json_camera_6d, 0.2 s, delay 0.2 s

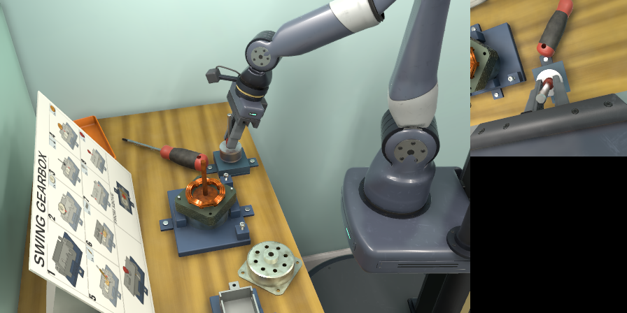R -10 -39 1168, -32 78 54, -22 -62 76, 18. Base. Camera 791, -1 -77 -63
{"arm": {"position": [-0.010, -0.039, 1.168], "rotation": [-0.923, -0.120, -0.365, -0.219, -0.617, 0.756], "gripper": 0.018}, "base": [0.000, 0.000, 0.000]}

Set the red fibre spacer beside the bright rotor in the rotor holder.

{"arm": {"position": [-0.010, -0.038, 1.168], "rotation": [-0.923, -0.120, -0.365, -0.219, -0.618, 0.756], "gripper": 0.030}, "base": [0.000, 0.000, 0.000]}
